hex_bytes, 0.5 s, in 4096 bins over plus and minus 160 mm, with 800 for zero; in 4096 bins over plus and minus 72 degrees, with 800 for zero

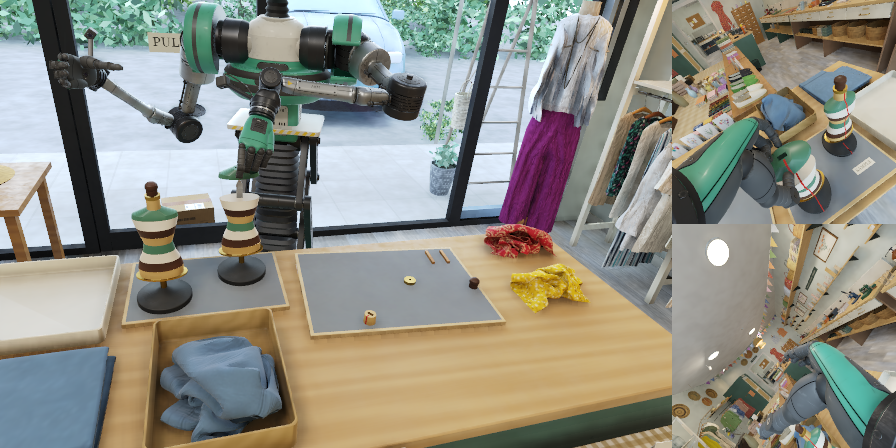R -529 221 1078, 79 -17 -58, -61 -22 -76, 96, tips 15 -12 123, 21 106 124, 4 106 125, -13 107 122, -28 104 102. L -190 419 973, -27 96 -4, -12 1 99, 25, tips 17 -19 107, 16 -73 108, 6 -45 63, -10 -43 56, -22 -42 50. Base. Camera 697, 3 48 88, 100 -7 0

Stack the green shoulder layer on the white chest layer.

8008008008008008000008008008008008008008008008008008008008008008007C07FF8E2800800800E51800800800800800800800800800800800800800800800800800800
